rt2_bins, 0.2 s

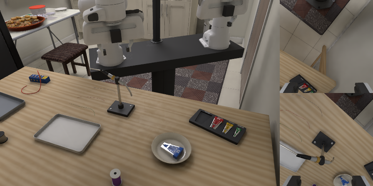R 554 -365 236, 0 0 -100, -2 100 0, 72. L 478 71 250, 0 0 -100, 0 100 0, 80. Camera 1223 -423 514, -80 16 -57, 23 97 -5

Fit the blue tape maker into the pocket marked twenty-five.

0 152 137 116 128 128 138 102 125 130 128 128 128 128 0
